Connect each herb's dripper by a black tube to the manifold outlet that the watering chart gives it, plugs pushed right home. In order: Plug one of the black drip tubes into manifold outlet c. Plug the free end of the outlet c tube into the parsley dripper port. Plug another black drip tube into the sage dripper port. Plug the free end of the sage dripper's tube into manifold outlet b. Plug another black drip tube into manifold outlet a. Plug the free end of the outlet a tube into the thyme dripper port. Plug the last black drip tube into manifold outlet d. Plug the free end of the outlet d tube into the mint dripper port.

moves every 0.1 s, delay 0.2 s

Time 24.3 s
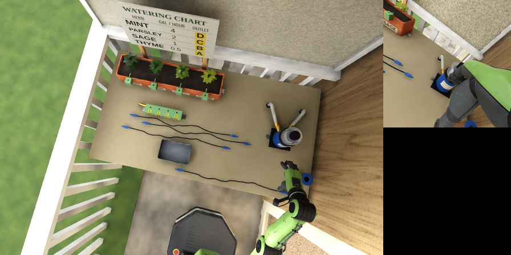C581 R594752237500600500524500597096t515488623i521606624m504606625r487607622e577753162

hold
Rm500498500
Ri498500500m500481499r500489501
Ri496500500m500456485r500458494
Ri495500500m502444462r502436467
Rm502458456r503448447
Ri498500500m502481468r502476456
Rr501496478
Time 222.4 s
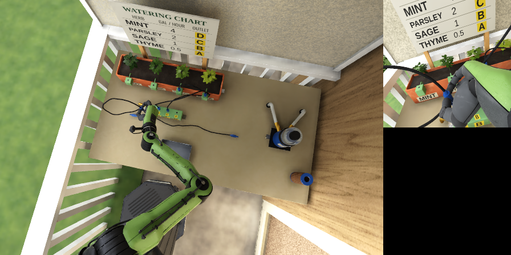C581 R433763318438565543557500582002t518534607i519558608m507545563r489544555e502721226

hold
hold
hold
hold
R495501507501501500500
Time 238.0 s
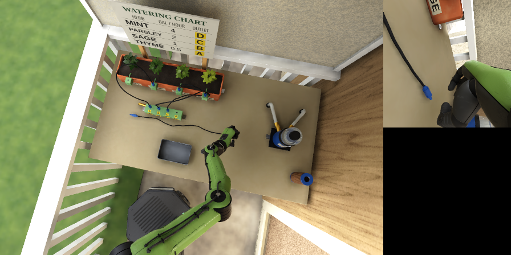C581 R554796285567574494519492598016t517525606i517569607m507544574r490540566e519706215

hold
hold
R500506504499501500500
R501513508499501501500
R501520509498502503500
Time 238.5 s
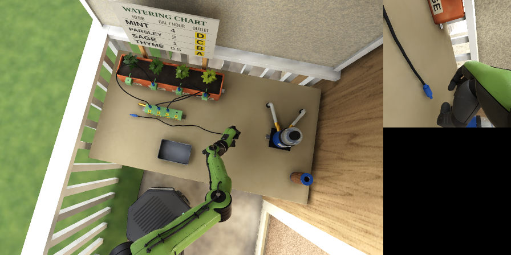C581 R554797286567574493518493598016t517525606i517569607m507544574r490540566e518708215

R501523508498502503500
R500521505497502503500
R499515503497501501500
R499509501498501500500
R500506500
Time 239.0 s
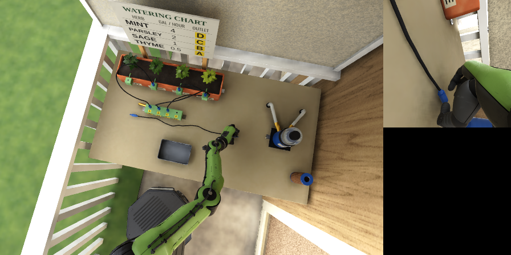C581 R554808289563576488522498598016t517525606i517569607m507544574r490540566e508722217

R501503500499500500500
R500502500
R499502500
hold
hold
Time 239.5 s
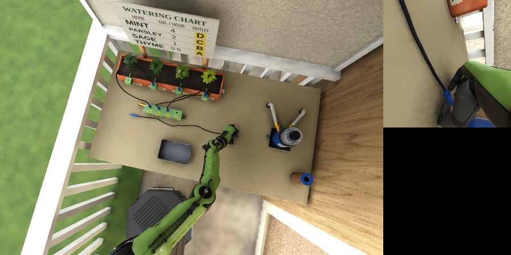C581 R555809289563576486522500598016t517526606i517569607m507544574r490540566e505724218

Rt501504501i500496501
hold
Rt501504500
Rt501503500i501495500
Ri501495500
Ri501495500
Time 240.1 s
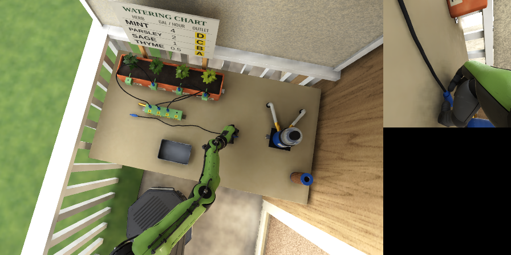C581 R554809289563576486522500598011t517529607i517566608m507544574r490540566e505724218

Rt501502500i501495500
Rt500502500i500495500
Rt500503500i500495500
Rt500503500i500495500
Ri501495500
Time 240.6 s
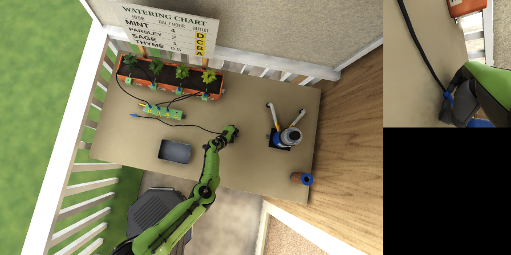C581 R554809289563576486522500598005t517532606i518561608m507544574r490540566e505724218

Rt501499500i500499500
Rt501505497i501494497m500500499r500500499
Rt502511493i502489493m500500497r500500497
Rt502516491i503485491
Rm500500497r500500497
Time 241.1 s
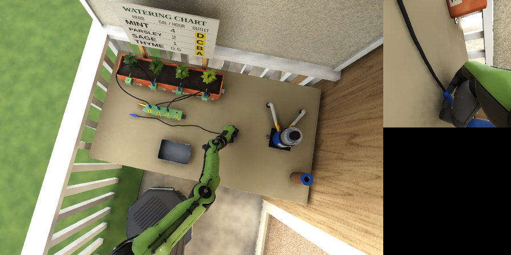C581 R554809289563576486522500598003t517534606i518559607m507544574r490540565e505724218

Ri503484491m500500497r500500497
Rt502515492m500500497
Rm500500497r500500497
Rm500500497r500501497
R500501499502499502500
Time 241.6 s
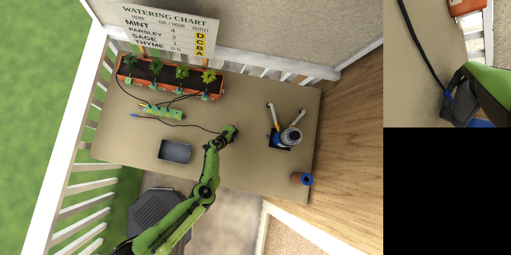C581 R554809289563576486522500598002t518535606i519559607m507544568r490540560e505724218

R500499501504499504500m500500497r500501498
R499496503506498506500
R497492505507496508500m500500497r500501498
R493490506509496511500t501511494i501488493m500501498
R489489507509496515500t501507497i500492496m500501498
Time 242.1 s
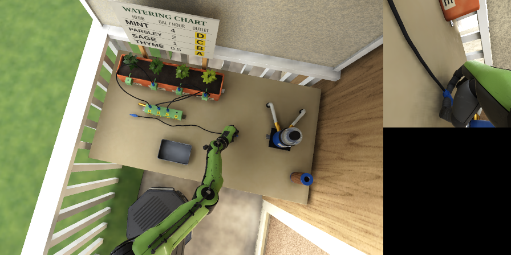C581 R554808291557582495519493598002t518534606i520558608m507544564r490542557e510720216

R486489509508496517500t501506497r500501499
R483490509507497517500
R481491509506498518500
R480491509505499518500
R479490508504500518500
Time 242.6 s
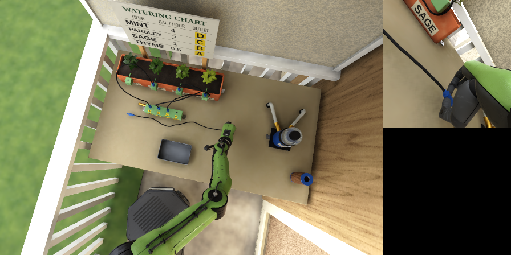C581 R545803296530595509517485597003t518534606i518558608m507545562r490543555e517710216

R478491508503500518500
R479491509503501519500
R479492509503502519500
R479492509502502518500
R479492509502502518500
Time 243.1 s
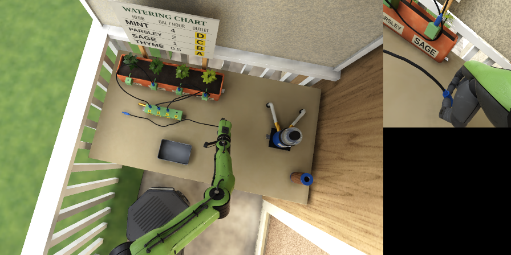C581 R532799301497599515523486596003t518534606i518558608m507545562r490543555e518705218

R478492509502503519500
R478492509502503519500
R478492509502503518500
R478492509502503518500
R476492510502503519500
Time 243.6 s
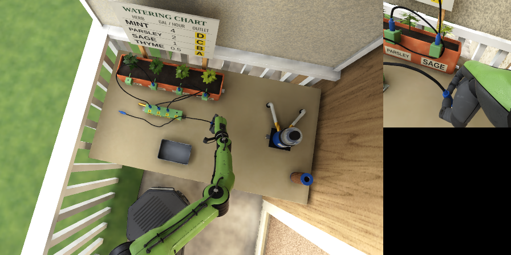C581 R520794306466592519531492595003t518534606i518558608m507545562r490543555e517706219

R476492510503503518500
R475492511503503518500
R472492512503503518500
R469492514505502518500
R468493515506502517500
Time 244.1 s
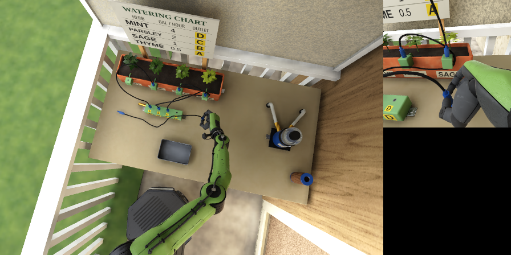C581 R505789311439575525538500593003t518534606i518558608m507545562r490543555e513711220

R470497514506502514500
R473499513506502511500
R480502510505502507500
R486503507503502504500
R492503503
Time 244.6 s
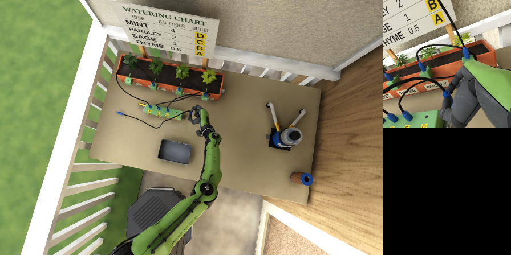C581 R490787319424556534541500591003t518534606i518558608m507545562r490543555e505720222

hold
R500500500
hold
hold
hold
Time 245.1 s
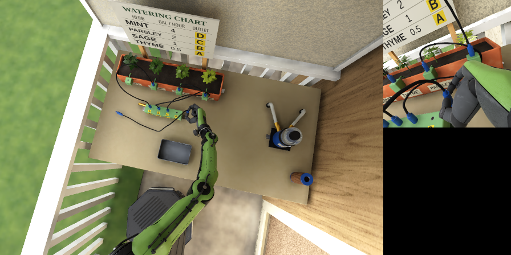C581 R488788320424554535542500591003t518534606i518558608m507545562r490543555e503722222

R501499500
R501499499
hold
Rt500506497i502492495
hold
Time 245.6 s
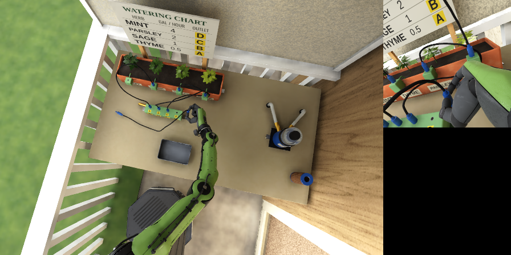C581 R489788319424554535542500591003t518534606i518558608m507545562r490543555e504722222

hold
hold
R493500501
R486501501500499500500
R481503501
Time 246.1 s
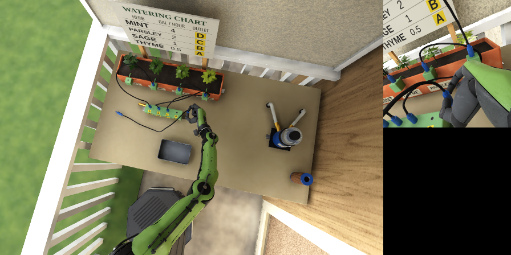C581 R488788320424554535542500591003t518534606i519558608m507545562r490543555e504722222

R479504502500500499500
R477505503500501499500
R478506503500502499500
R482507502499502499500
R486507501499502500500
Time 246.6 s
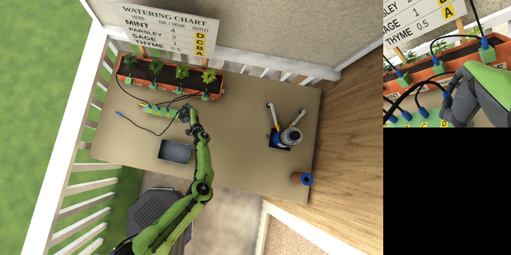C581 R477790321425555536542499591003t518534606i519558608m507545562r490543555e502725221

R491506501500502500500
R496506500
R499505499500501500500
R500504500
R500502500500501500500
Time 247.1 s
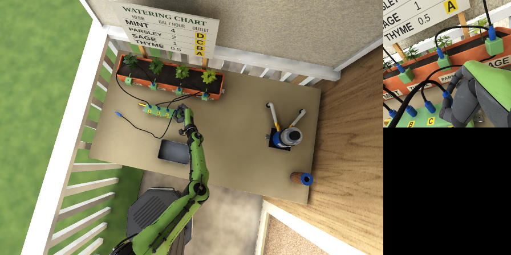C581 R473794321426556538545500589003t518534606i519558608m507545562r490543555e499728221

R500503500
R500503500
R499504499500501500500
R499505499
R499505499t500507497
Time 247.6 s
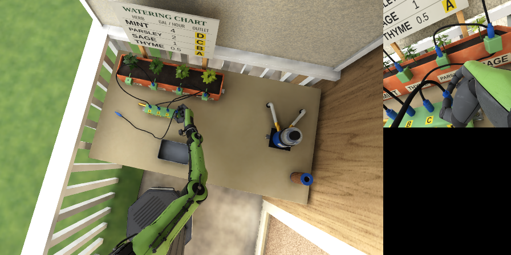C581 R473795321426556539546500589003t518534606i519558608m507545562r490543555e497729221

R500504499t500509496i501490494
Rt501510495i502488493
Rt501512495i502487492
Rt501514494i501486491
Rt501516492i498486491
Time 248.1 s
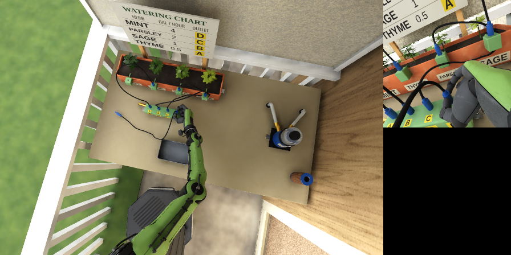C581 R473796321427556539547500588002t518534606i524556607m507545562r490543555e496730221

hold
Rt503515492i502485490
hold
hold
hold
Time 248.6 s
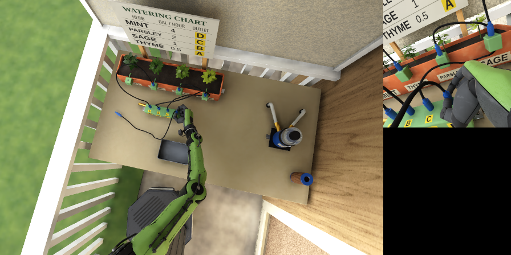C581 R472796321427555539546499589002t517534606i518558608m507545562r490543555e496730221

hold
R500502499
hold
Rt503518490i504483487
R501504499499501500500i504482487
R501506500499502500500
R501508500t503519490
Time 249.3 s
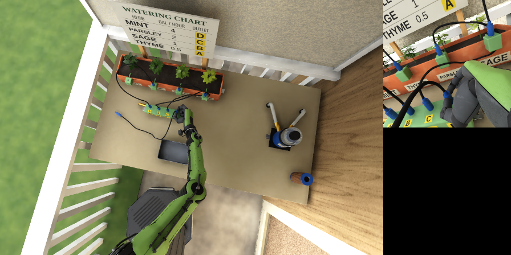C581 R472796321427555539547499588002t517534606i518558608m507545562r490543555e496730221

R501509499i504482487
R501511498499501500500
R501512498
R500512498499501500500
R500510498499501500500
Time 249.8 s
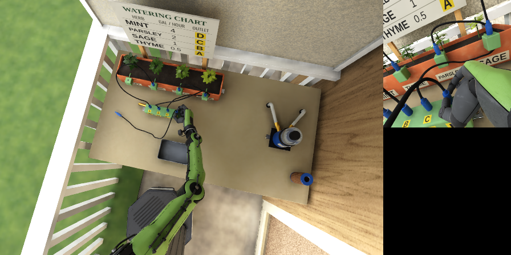C581 R473798322428555541549499587002t520534606i518558607m507545562r490543555e493731222

hold
hold
Rt500519488i504482488
hold
hold
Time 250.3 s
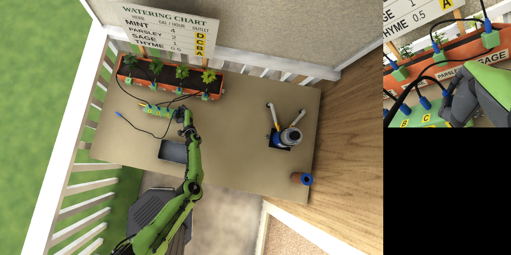C581 R473798322428555542549499587002t520535606i518558607m507545562r490543555e492732222

R501506498t499513493i502487493
R500502498499499500500t499503499i500497499
R500500498t499499500i498501500
R500498499t499497500i496502500
R500498499t500496500i499503500
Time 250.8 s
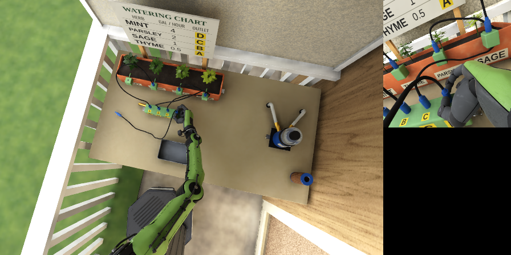C581 R473798321428556540548499588003t520534606i520559608m507545562r490543555e494731221

Rt500495501i499504499
R502498499500499500500t500498500
R506497497500498499500t499499500i499503500m500499503r500499503
R511495493500496499500m500498507r500499505
R515494489500495499500t498499501m500498507r500499506
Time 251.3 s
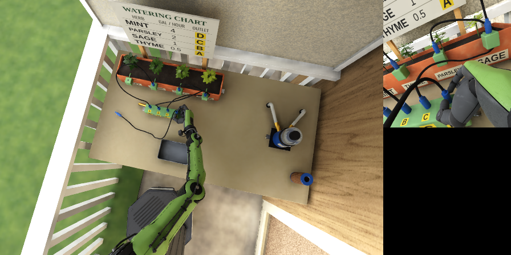C581 R474798321427556539547499588010t520530606i518564607m507545563r490543556e496730221

R521494483498493499500m500499507r500499505
R524494476497492500500m500501505r500499505
R521494466494489503500t499500500r500499504
R514494458492486506500i500501500m499501502r500499503
R507493455490486508500
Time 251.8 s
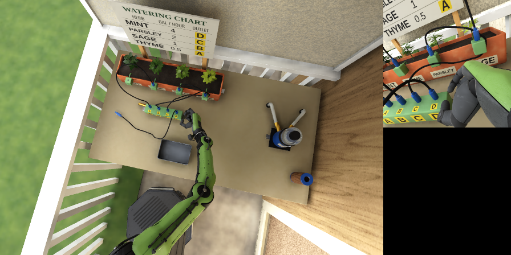C581 R484795310423558526535504594010t518529607i518564607m507544573r490541564e506723218

R503493458490487507500m500500501
R499494469492488501500m500500501
R494495480495489494500
R488496490498490488500
R483497495500490485500
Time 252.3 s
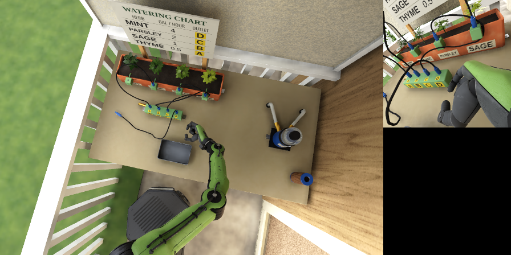C581 R485792291418557500513519597011t518529607i518565607m506544574r490540566e516712215

R476496501503491484500
R471496504505493484500
R468494507506495484500
R469492508506498485500
R471491507507500486500
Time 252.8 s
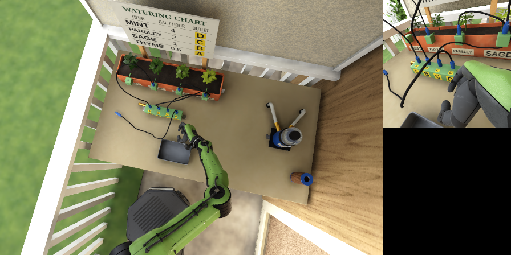C581 R473791291437578494504511599011t518529607i518566607m506544574r490540566e518701220

R475491505507501486500
R477489502506501486500
R479487499506502487500
R480485498506503488500
R480481497507503489500
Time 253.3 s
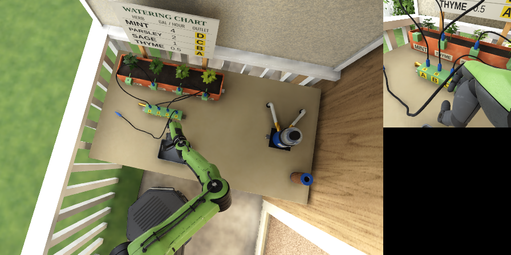C581 R461786293459591504506498600011t518529607i518566607m506544574r490540566e517695226

R480477496507504490500
R480474495508505492500e498500502
R481471494508507494500
R483470494507510496500
R484470494507513500500
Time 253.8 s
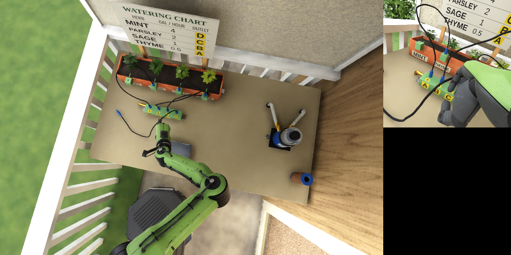C581 R451774291476595520514483598011t518529607i518566607m506544574r490540566e515693229

R484471495506515503500
R484474498505516506500
R484478500503516508500
R485482502501516509500
R485486503500516509500
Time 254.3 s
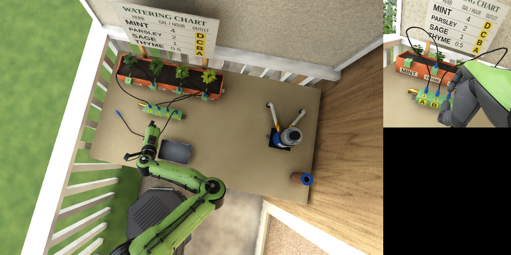C581 R443760290477591534540477588011t518529607i518566607m506544574r490540566e512710223

R485489504498516509500
R485491504496516509500
R486494503496513508500
R488496501496509506500
R493497500498505503500
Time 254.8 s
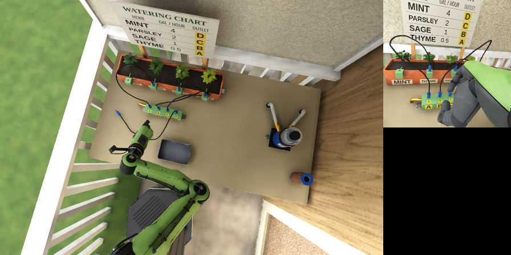C581 R434754291473589537566489574011t518529607i518566607m506544574r490540566e496730221

R498499500499502501500
hold
hold
hold
hold
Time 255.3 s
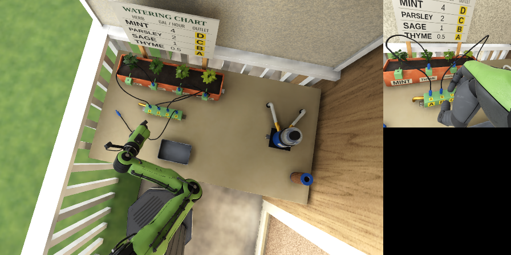C581 R433754291472589536570493571011t518529607i518566607m506544574r490540566e492732222

R499499488t499497500i499503500
R499500475499499501500
R500500469498499501500t500497500
R500500472498499501500i500501500
R499500483
R499501494
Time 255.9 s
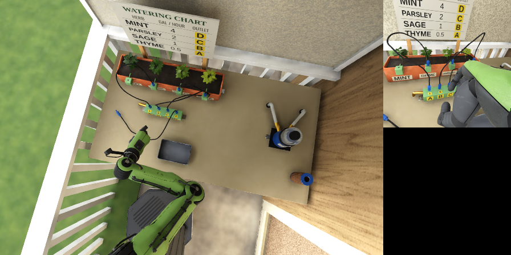C581 R433753282471589534569495572015t517526607i517568608m506544574r490540566e496732218

R499501499
hold
R499500500500500500500 B500500501
B500500509
B500500525
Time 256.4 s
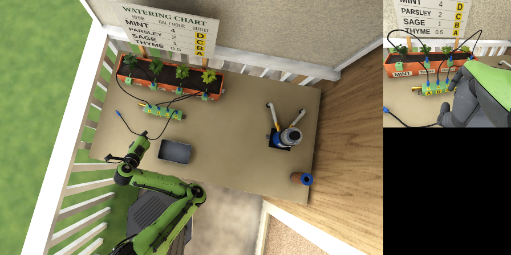C581 R433754279470589533569496573016t517525607i517569608m506544574r490540566e496733217

R499500500 B500500543
R498500500500500500500 B500500557
B500500565
B500500568
B500500566
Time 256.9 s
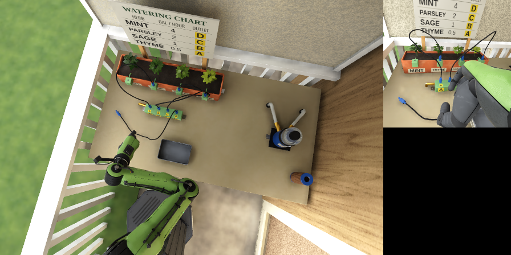C581 R413754278466589529558496581016t517525607i517569608m506544574r490540566e482733226

B500500558
B500500545
B500500529
hold
R501500500
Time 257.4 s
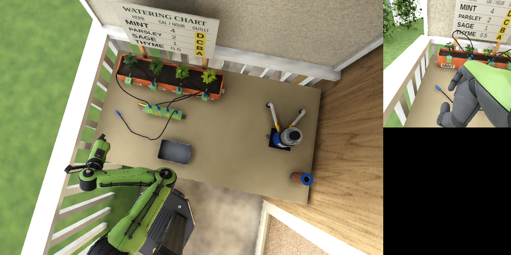C581 R384754271461589521540496591016t517525607i517569608m506544574r490540566e464733234

hold
hold
hold
hold
R500502500
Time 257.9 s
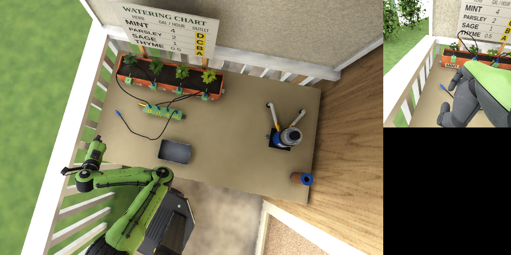C581 R383754271460589521539496592016t517525607i517569608m506544574r490540566e464733234

R500506500e500507500
R500513500e500514500
R500520499e500520500
R500525500e501523499
R499528500e501524498
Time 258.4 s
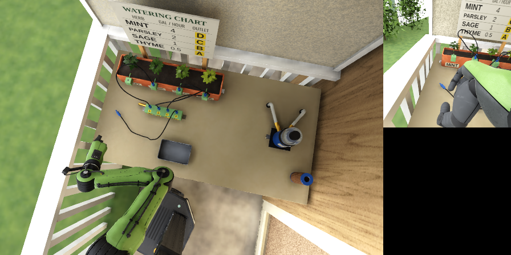C581 R384758271460589521539496592016t517525607i517569608m506544574r490540566e464738234

R499526499e500524499
R499525499e500523499
R500522499e500523500
R500523499e500523500
R499524499e500523500
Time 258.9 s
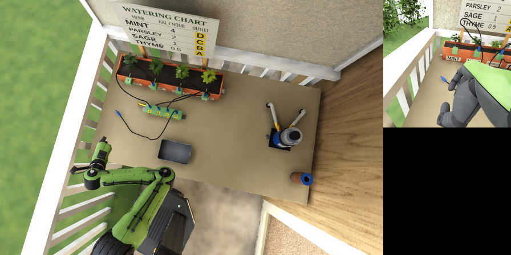C581 R384771271460589520539497592016t517525607i517569608m506544574r490540566e465750234

R499524500e500523499
R499523500e500523500
R500522500e500523500
R500522499e500523500
R500519499e499523501
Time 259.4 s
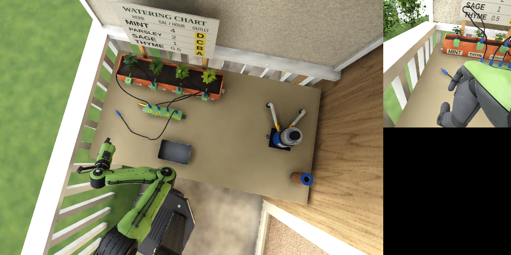C581 R383784271460589520539497592016t517525607i517569608m506544574r490540566e465763234

R499514499e498519501
R499507500e498510501
hold
hold
hold
